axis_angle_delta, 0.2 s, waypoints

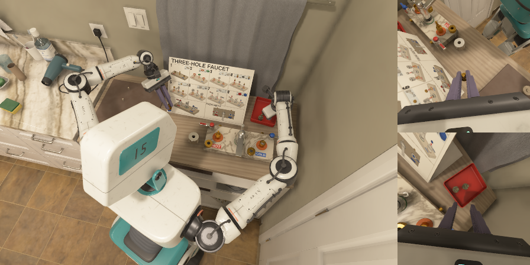R 706 -192 119, 37 6 -93, 83 -47 30, 40. L 460 264 133, -12 -48 -87, -97 24 0, 14. Base. Camera -54 -275 1115, 41 29 -86, 56 -83 -1

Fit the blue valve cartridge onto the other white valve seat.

right position: -0.7 -2.1 0.7; rotation: -0.37 -0.03 0.93 20.5
left position: -0.2 -5.3 0.6; rotation: 0.00 0.00 1.00 4.0; gripper: 0.0
base: 0.0 0.0 0.0
